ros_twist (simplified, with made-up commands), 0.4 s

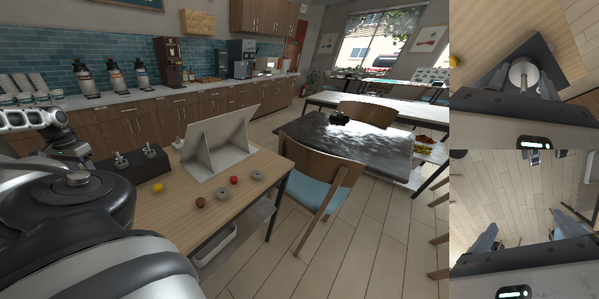R 311 -256 445, 0 0 -100, 0 100 0, 110. L 4 696 121, 0 0 -100, -62 78 0, 55. Base. Head 48 32. Camera 100 66 479, 57 63 -54, 74 -67 0

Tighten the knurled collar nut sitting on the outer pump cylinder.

right_twist: {linear: {x: 0.000, y: 0.000, z: 0.000}, angular: {x: 0.00, y: 0.00, z: 0.00}}
right_gripper: {position: 0.110}
left_twist: {linear: {x: 0.000, y: 0.000, z: -0.001}, angular: {x: 0.00, y: 0.00, z: -2.01}}
left_gripper: {position: 0.044}
cmd_vel: {linear: {x: 0.000, y: 0.000}, angular: {z: 0.000}}
head: {pan: 0.00, tilt: 0.00}
